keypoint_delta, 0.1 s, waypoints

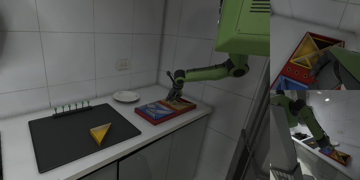R 254 456 1028, -46 87 16, 74 28 61, 13, tips 15 33 125, 24 61 126, 7 61 125, -10 41 66. Base. Camera 550, 2 36 93, 100 -6 0

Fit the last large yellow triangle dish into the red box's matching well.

R513501496487488506478489501t500500500i500500499m500500500r500500500 B500500500
